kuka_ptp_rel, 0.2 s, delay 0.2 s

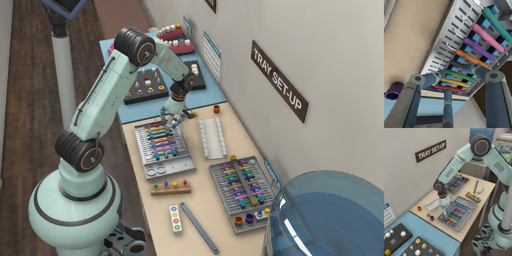R joints -40 32 104 5 50 -150, 295 312 51, -26 -2 -96, -96 -11 27, 48, tips 0 -14 147, 36 20 146, -35 20 147. Torso joints 272. Base. Camera 212 -934 1168, 10 73 -67, 99 -16 -2

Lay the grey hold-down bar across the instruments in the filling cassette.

PTP_REL {A1 -0.35, A2 -0.12, A3 0.88, A4 0.07, A5 -0.78, A6 0.27}
